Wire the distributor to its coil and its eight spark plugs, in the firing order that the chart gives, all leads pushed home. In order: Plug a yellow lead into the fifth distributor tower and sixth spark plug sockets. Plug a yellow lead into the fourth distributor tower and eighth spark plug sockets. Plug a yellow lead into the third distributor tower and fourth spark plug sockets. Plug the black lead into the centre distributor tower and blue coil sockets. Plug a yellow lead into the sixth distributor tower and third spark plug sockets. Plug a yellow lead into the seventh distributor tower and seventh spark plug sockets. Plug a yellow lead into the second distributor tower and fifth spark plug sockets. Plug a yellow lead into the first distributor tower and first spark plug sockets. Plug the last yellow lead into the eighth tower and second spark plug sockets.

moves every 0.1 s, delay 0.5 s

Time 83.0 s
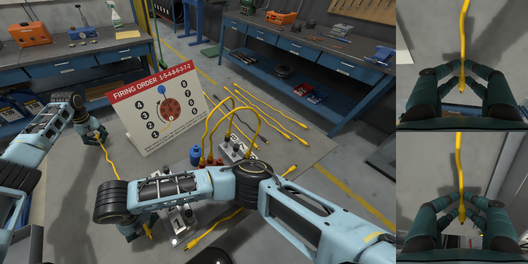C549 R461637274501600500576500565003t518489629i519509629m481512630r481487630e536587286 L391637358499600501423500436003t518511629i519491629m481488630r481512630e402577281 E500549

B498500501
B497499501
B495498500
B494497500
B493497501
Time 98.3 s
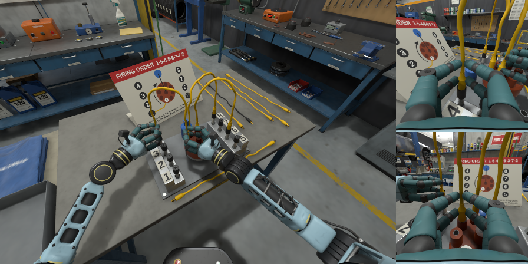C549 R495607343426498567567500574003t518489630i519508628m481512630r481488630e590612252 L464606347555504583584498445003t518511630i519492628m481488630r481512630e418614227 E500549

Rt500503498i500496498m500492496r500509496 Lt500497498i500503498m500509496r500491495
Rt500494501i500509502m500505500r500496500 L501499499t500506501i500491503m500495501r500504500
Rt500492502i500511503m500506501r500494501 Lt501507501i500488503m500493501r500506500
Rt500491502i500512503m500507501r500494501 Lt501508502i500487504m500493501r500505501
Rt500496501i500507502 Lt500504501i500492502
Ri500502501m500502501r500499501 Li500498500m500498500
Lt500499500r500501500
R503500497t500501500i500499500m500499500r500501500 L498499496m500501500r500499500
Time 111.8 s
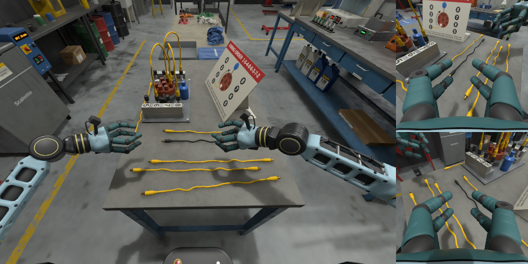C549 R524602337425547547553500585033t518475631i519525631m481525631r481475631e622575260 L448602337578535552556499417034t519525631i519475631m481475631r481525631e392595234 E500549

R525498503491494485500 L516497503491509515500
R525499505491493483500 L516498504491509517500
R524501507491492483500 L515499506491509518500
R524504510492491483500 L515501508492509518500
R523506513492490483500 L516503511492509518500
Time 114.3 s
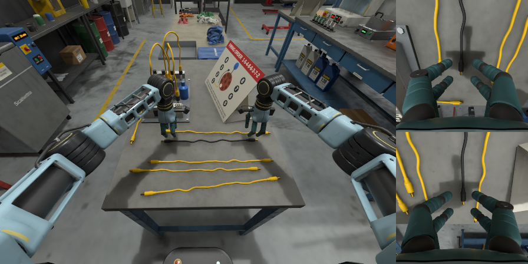C549 R565625362498600499499501600033t518475631i519525631m481525631r481475631e595568291 L474625362501600499503499400034t519525631i519475631m481475631r481525631e432575297 E500549

hold
R497507499t500505500i500494500m500495500r500506500 L499507499t500495500i500505500m500505500r500495500
R493520500501500499500e490505504 L498520500500500501500
R492530501m500495500 L498531501t500495500m500505500r500495500
R494532501t500504499i500494499m500495499r500506499 L498532501t500497499i500504499m500505499r500495499
R497527500t500501500i500499500m500498500r500501500 L498527500t500491497i500514496m500514495r500485495
R499521498 L499520498501501500500t500496499i500505499m500505499r500495499
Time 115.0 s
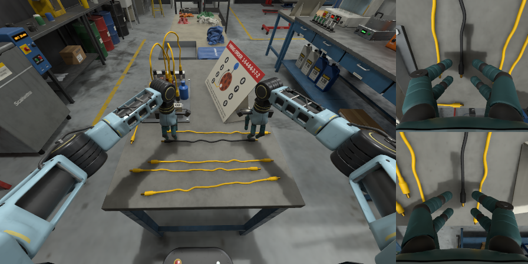C549 R565628362500600499499501600033t518475631i519525631m481525631r481475631e594569292 L474629362500600500503500400034t519525631i519475631m481475631r481525631e433576297 E500549

R500513498 L500514498t500501501i500498501m500498501r500502501
R500507498i500501500 L500508498i500494502r500507502
R499504499 Lr500508503
hold
L499503500r500501500
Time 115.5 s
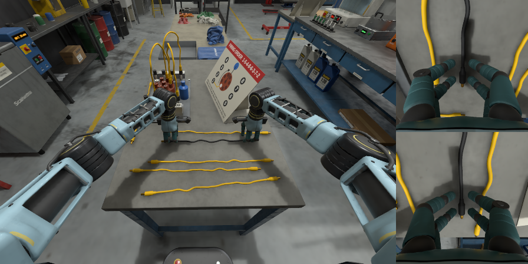C549 R563640363501600500498500600020t518482631i519518631m481519631r481482631e590573292 L474640363499600499503499400019t519518630i519483630m481483630r481517630e437579296 E500549

Lt500501500r500501500
Rt500505500i500495500m500495500r500505500 Lt500496500i500504500m500505500r500495500
Lr500496500
Rr500505500
R500503500t500505500i500495500m500495500r500505500 Lt500496500i500504500m500505500r500495500
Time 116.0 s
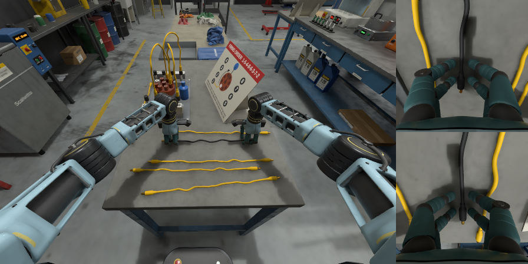C549 R563643364501600500499500600021t518481631i519519631m481519631r481481631e589574293 L474643363499600500502500400020t519518631i519482631m481482631r481519631e438580297 E500549

Rt500504498i500493497m500493497r500508497 Lt500496500i500504500
Rt500512494i500480490m500479490r500521490 Lt500498500i500501500m500501500r500498500
Rt500519489i500470481m500469480r500533480 Lt500493497i500512495m500514494r500486494
Rt500520489i500470481m500466478r500535478 Lt500485492i500524487m500526486r500474486
R500500500t500521489i500470481m500466478r500535478 L499501499t500480489i500531481m500534479r500466480
R500496499 L499496499i500528482m500532481r500468481
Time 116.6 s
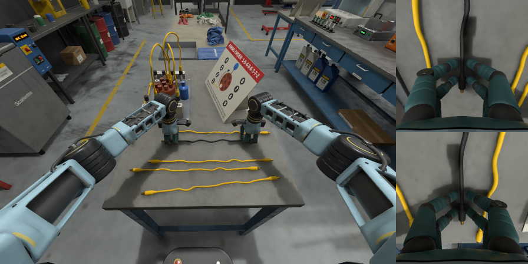C549 R563643364501600500499500600012t518486631i519514631m481515631r481485631e589574294 L474643363499600500502500400013t519515631i519486631m481485631r481516631e438580297 E500549

R500489499 L499489499t500479488i500530480m500534478r500466479
R499480499 L500480498
R500478498 L499478497
R500484498 L499485497
R500493498
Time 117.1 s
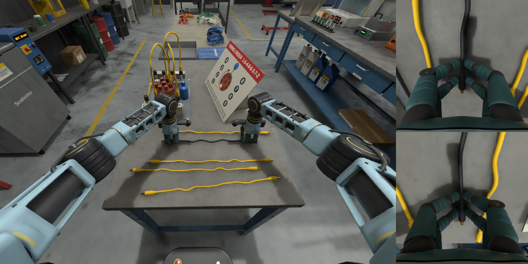C549 R563643364501600500499500600003t518489629i519509629m481512630r481487630e589574293 L474643363499600500502500400004t519511630i519491629m481488630r481513630e438580296 E500549

hold
hold
hold
Ri500470480
hold
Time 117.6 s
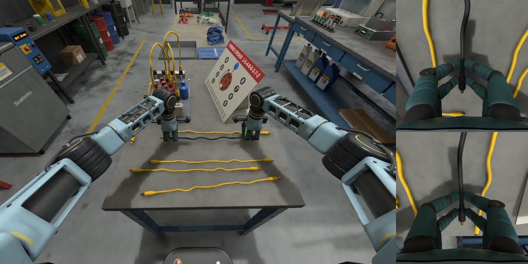C549 R563637363501600501499499600003t518490629i519509629m481512630r481487630e592572292 L474637363499600500502500400003t519511630i519491629m481488630r481513630e435579296 E500549

R499499497 L498499498
hold
hold
hold
hold
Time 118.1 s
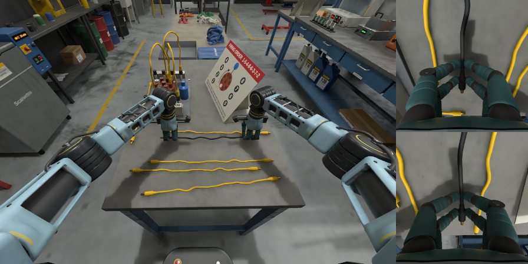C549 R563637363501600500499500600003t518490629i519509629m481512630r481487630e591572292 L474637362499600500502500400003t519511630i519491629m481488630r481513630e435579296 E500549

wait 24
R497488496 L499486497500500499500
R492477492 L497472494500501497500e487492501
R483469482 L494459488500504494500e476491499
R474470472500500498500 L491454481500506492500e468492495
R466474463500500497500e508493498 L489453475499507490500
R463479458500500496500 L488456472499508489500
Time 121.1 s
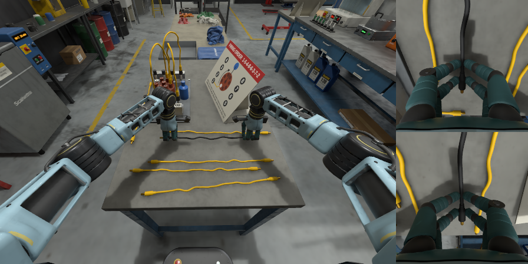C549 R563637363501600500499500600003t518490629i519509629m481512630r481487630e592572292 L474637362499600500502500400003t519511629i519491629m481488630r481513630e435579296 E500549

R463484454499500496500 L488462470498508488500
R464488451499500496500 L488466469498508488500
R467489449499500496500 L487469468497508488500
R471488448499500496500 L487471467497507488500
R477486446499501497500 L488474466497507487500
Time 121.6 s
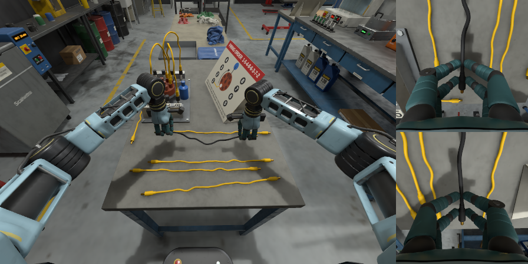C549 R553625353504600501499499600003t518490629i519509629m481512630r481487630e596570290 L471619356509600500495501400003t519510629i519491629m481488630r481513630e423576294 E500549

R482483445e503497499 L488476466497506487500e472497480
R487480444499502500500e508488499 L489478466496505487500e471492479
R491478446498503501500e511480499 L489479468496504488500
R494479453498503502500e510478499 L491482473496503489500
R496482462498503503500e508484498 L493486479497502490500
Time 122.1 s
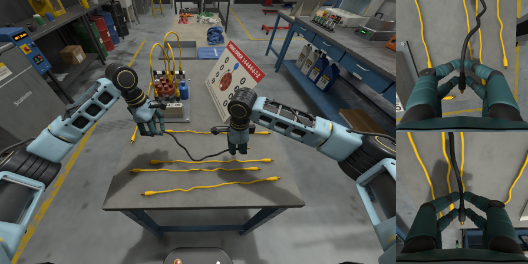C549 R539619332510599502498498600003t518490629i519509629m481512630r481487630e598570290 L466605343527596496484501401003t519510629i519491629m481488630r481513630e409577287 E500549

R498488477 L496491488
R500494489 L498496494
hold
hold
hold
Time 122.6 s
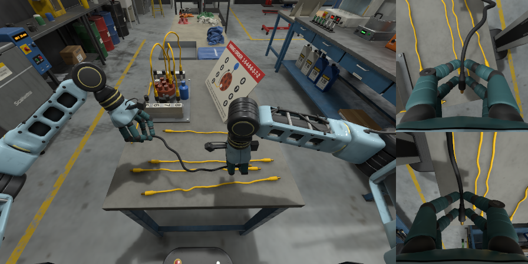C549 R534611310510600502501498600003t518490629i519509629m481512630r481487630e602565289 L461595330543590491477501403003t519510629i519491629m481488630r481513630e397575278 E500549

L501499498
hold
hold
L502499499
hold
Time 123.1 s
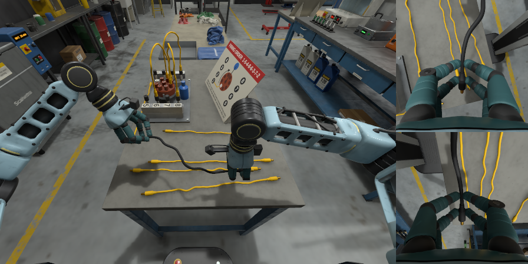C549 R534609306508600500503500600003t518490629i519509629m481512630r481487630e603562288 L460594327547588489477500403003t519510629i519491629m481488630r481513630e395575275 E500549

hold
hold
hold
B500501499
B499502498
B499504497
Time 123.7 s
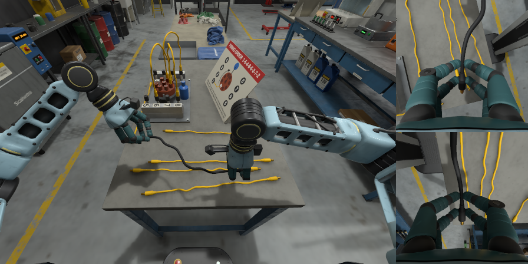C549 R534609306508600500503500600003t518490629i519509629m481512630r481487630e603562288 L461594327546588489477500403003t519510629i519491629m481488630r481513630e395575275 E500549

B498505496
B498506495
B497507494
B497509494
B497509493
B497510492
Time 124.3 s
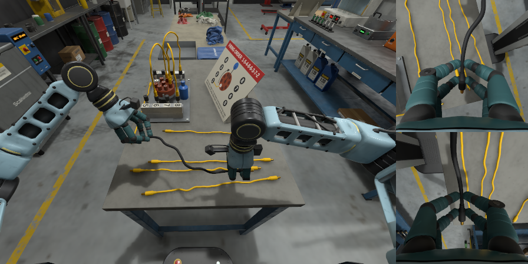C549 R534609306508600500503500600003t518490629i519509629m481512630r481487630e603562288 L461594327546588489477500403003t519511629i519491629m481488630r481513630e395575275 E500549

B497510492
L501500499 B496510492
B496509493
B497509493
B497509493
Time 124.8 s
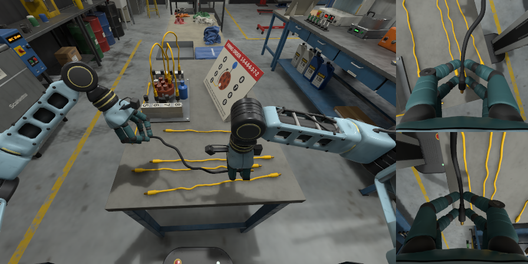C549 R534609306508600500503500600003t518490629i519509629m481512630r481487630e604562289 L461594327547588489477500403003t519511629i519491629m481488630r481513630e395575275 E500549

B497508493
B498507495
B499505496
B499504497
hold
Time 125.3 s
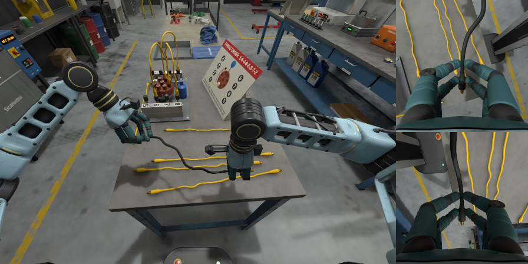C549 R534609306508600500503500600003t518490629i519509629m481512630r481487630e603562289 L461594328547588489477500403003t519511629i519491629m481488630r481513630e395575275 E500549

B499501499
B499501499
B499502498
B499504497
B499505496
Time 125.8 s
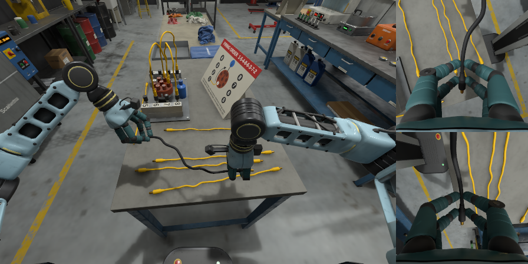C549 R534609306508600500503500600003t518490629i519509629m481512630r481487630e603562288 L461594328547588489477500403003t519511629i519491629m481488630r481513630e395575275 E500549

B498506495
B497507494
B497509493
B497509493
B497510493
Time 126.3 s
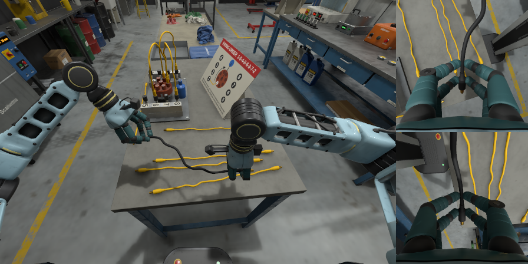C549 R534609306508600500503500600003t518490629i519509629m481512630r481487630e603562288 L461594327546588489477500403003t519511629i519491629m481488630r481513630e395575275 E500549

B497510492
B497510492
B496509492
B496509493
B497509493
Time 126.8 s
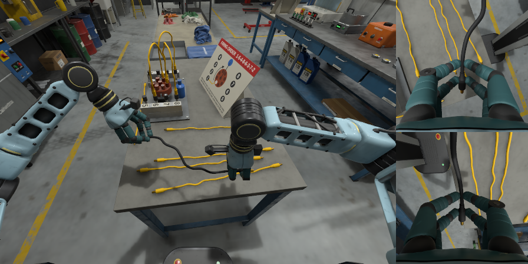C549 R534609306508600500503500600003t518490629i519509629m481512630r481487630e604562289 L461594327546588489477500403003t519511629i519491629m481488630r481513630e395575275 E500549

B498508494
B498507495
B498505496
B498504496
L501499498500500500500
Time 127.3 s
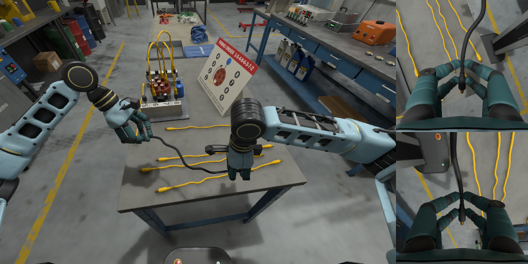C549 R534609306508600500503500600003t518490629i519509629m481512630r481487630e603562289 L461594327546588489477500403003t519511629i519491629m481488630r481513630e395575275 E500549

B500501499
L501499499 B500501499
B499502498
B499504498
B498505497
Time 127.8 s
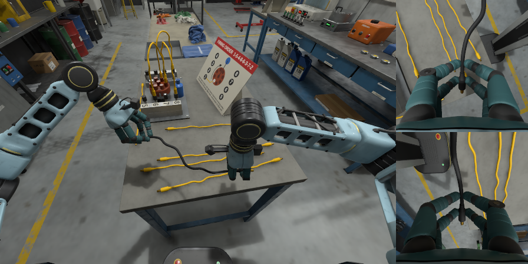C549 R534609306508600500503500600003t518490629i519509629m481512630r481487630e603562288 L461594327547588489477500403003t519511629i519491629m481488630r481513630e395575275 E500549

B498506495
B498507494
B497508493
B497509493
B497510492
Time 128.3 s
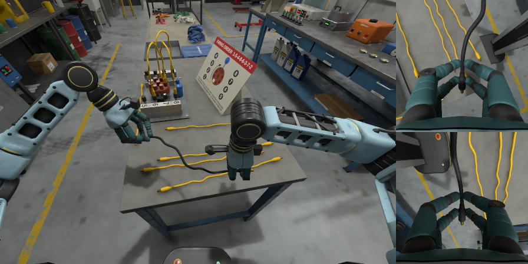C549 R534609306508600500503500600003t518490629i519509629m481512630r481487630e603562288 L461594327547588489477500403003t519511629i519491629m481488630r481513630e395575275 E500549

B497510492
B496510492
B496510493
B497509493
B497508493
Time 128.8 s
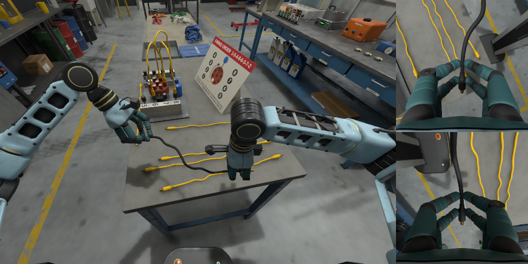C549 R534609306508600500503500600003t518490629i519509629m481512630r481487630e603562289 L461594327547588489477500403003t519511629i519491629m481488630r481513630e395575275 E500549

B497508493
Lm500534478 B498507494
B498506496
B498504497
B499503498
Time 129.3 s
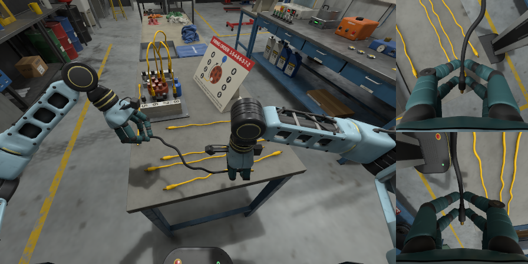C549 R534608306508600500503500600003t518490629i519509629m481512630r481487630e604562289 L461594328547588489477500403003t519511629i519491629m481488630r481513630e395575275 E500549

hold
hold
B499502498
B499503497
B498505496
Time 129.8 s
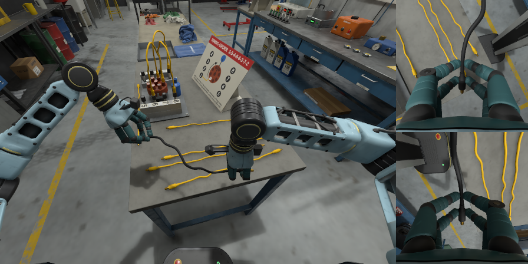C549 R534609306508600500503500600003t518490629i519509629m481512630r481487630e603562288 L461594327547588489477500403003t519511629i519491629m481488630r481513630e395575275 E500549

B498506496
B498507494
B497508493
B497509493
B497510493
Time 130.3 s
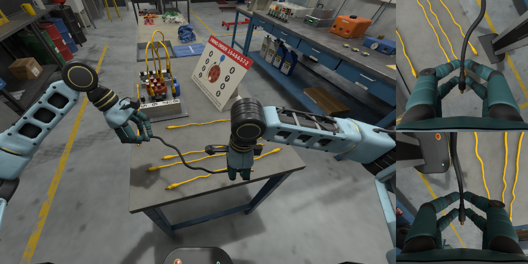C549 R534609306508600500503500600003t518490629i519509629m481512630r481487630e603562288 L461594327547588489477500403003t519511629i519491629m481488630r481513630e395575275 E500549

B497510492
B496510492
B496510492
B497509492
B497509493
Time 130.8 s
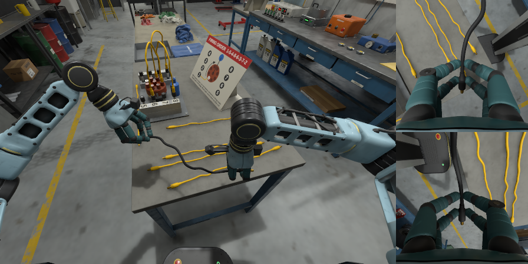C549 R534609306508600500503500600003t518490629i519509629m481512630r481487630e603562289 L461594327547588489477500403003t519511629i519491629m481488630r481513630e395575275 E500549

B497508494
B498507495
B498505496
B498504496
B499503497
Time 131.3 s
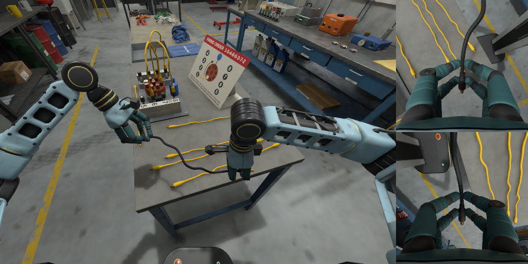C549 R534608306508600500503500600003t518490629i519509629m481512630r481487630e604562289 L461594328547588489477500403003t519511629i519491629m481488630r481513630e395575275 E500549

hold
hold
B499502499
B499503497
B498505496
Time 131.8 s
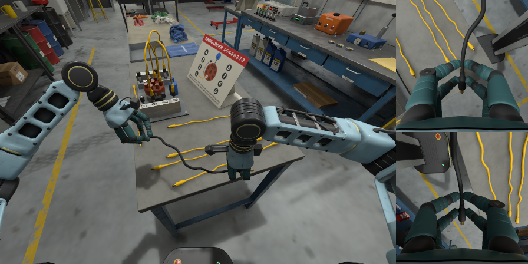C549 R534609306508600500503500600003t518489629i519509629m481512630r481487630e603562289 L461594327547588489477500403003t519511629i519491629m481488630r481513630e395575275 E500549

B498506495
B498508494
B497508494
B497509493
B497509492
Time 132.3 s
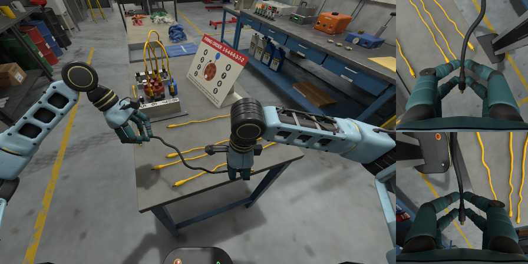C549 R534609306508600500503500600003t518489629i519509629m481512630r481487630e603562288 L461594327547588489477500403003t519511629i519491629m481488630r481513630e395575275 E500549

B497510492
B496510493
B496510492
B497509492
B497509493
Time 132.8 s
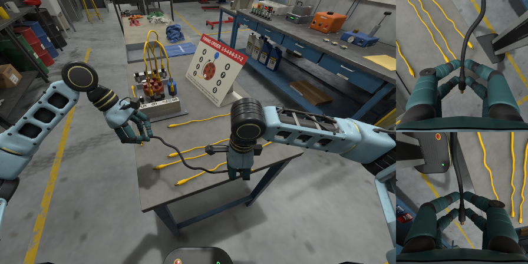C549 R534609306508600500503500600003t518489629i519509629m481512630r481487630e603562289 L461594327547588489477500403003t519511629i519491629m481488630r481513630e395575275 E500549

B497508494
B498507495
B498505496
B499504497
B499503498
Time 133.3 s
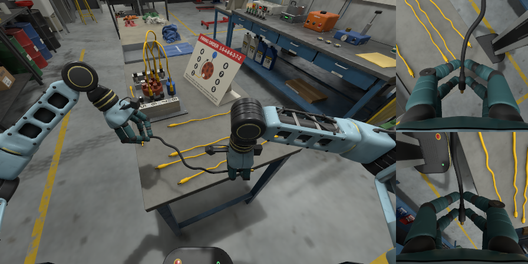C549 R534608306508600500503500600003t518489629i519509629m481512630r481487630e604562289 L461594328547588489477500403003t519511629i519491629m481488630r481513630e396575275 E500549

hold
B499501499
B499502498
B499503497
B499504496
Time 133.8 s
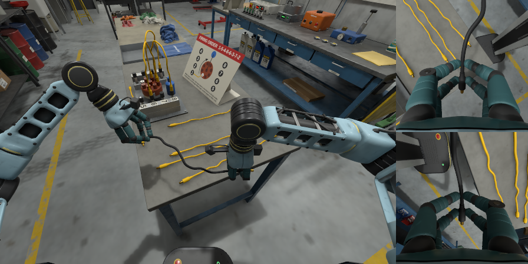C549 R534609306508600500503500600003t518489629i519509629m481512630r481487630e603562289 L461594328547588489477500403003t519511629i519491629m481488630r481513630e395575275 E500549

B498506495
B497508494
B497509494
B497509493
B497509492
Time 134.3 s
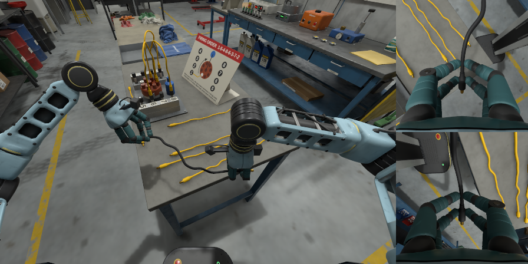C549 R534609306508600500503500600003t518489629i519509629m481512630r481487630e603562289 L461594327547588489477500403003t519511629i519491629m481488630r481513630e395575275 E500549

B497510492
B497510492
B497510492
B497509493
B497508493
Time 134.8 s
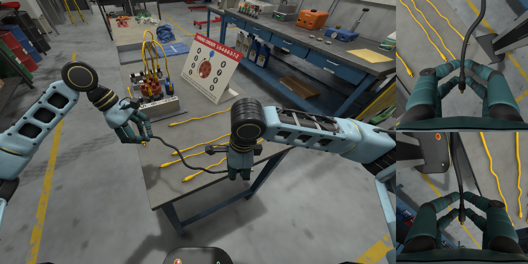C549 R534609306508600500503500600003t518489629i519509629m481512630r481487630e604562289 L461594327547588489477500403003t519511629i519491629m481488630r481513630e395575275 E500549

B497508494
B497507495
B498506496
B499504496
B499503497
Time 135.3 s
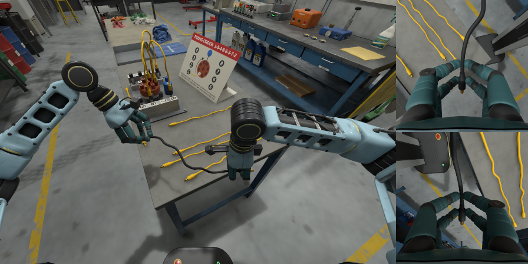C549 R534609306508600500503500600003t518489629i519509629m481512630r481487630e603562288 L461594327547588489477500403003t519511629i519491629m481488630r481513630e395575275 E500549

hold
Li500530480
B499501499
B499503498
B499505496
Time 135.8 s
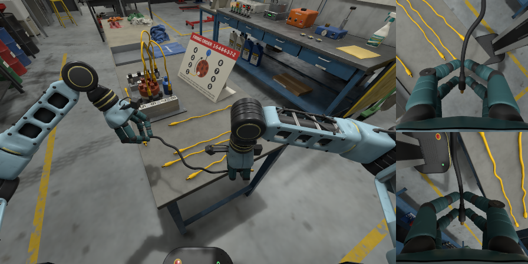C549 R534609306508600500503500600003t518489629i519509629m481512630r481487630e604562289 L461594328547588489477500403003t519511629i519491629m481488630r481513630e395575275 E500549

B498506495
B497507494
B497509494
B497509493
B497509492
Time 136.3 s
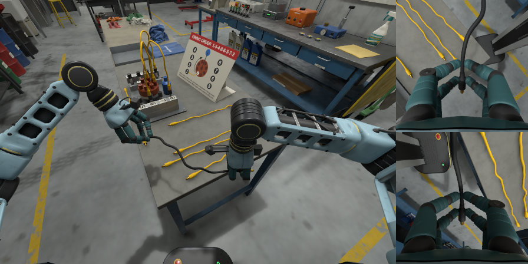C549 R534609306508600500503500600003t518489629i519509629m481512630r481487630e603562288 L461594327547588489477500403003t519511629i519491629m481488630r481513630e395575275 E500549

B497510492
B497510492
B496510492
B496509493
B497509493
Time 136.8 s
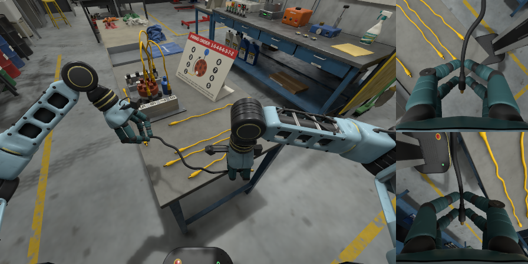C549 R534609306508600500503500600003t518489629i519509629m481512630r481487630e604562289 L461594327547588489477500403003t519511629i519491629m481488630r481513630e395575275 E500549

B498508494
B498507494
B498505496
B498504497
B499503498
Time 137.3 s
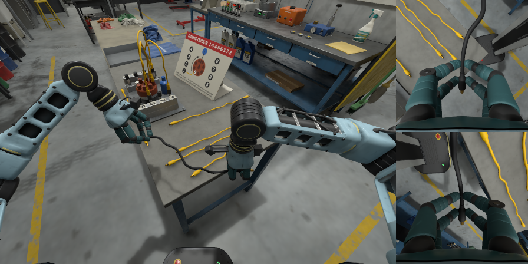C549 R534609306508600500503500600003t518489629i519509629m481512630r481487630e603562288 L461594327547588489477500403003t519511629i519491629m481488630r481513630e395575275 E500549

hold
B500501499
B499502498
B499503497
B498505496
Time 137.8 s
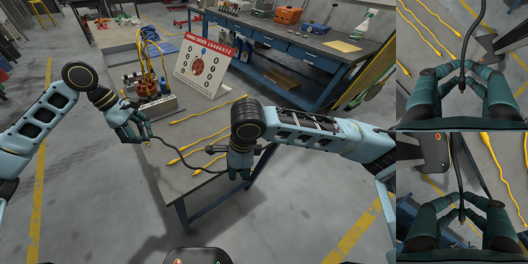C549 R534609306508600500503500600003t518489629i519509629m481512630r481487630e603562288 L461594327547588489477500403003t519511630i519491629m481488630r481513630e395575275 E500549

B498506496
B497507495
B497508493
B497509492
B497510492
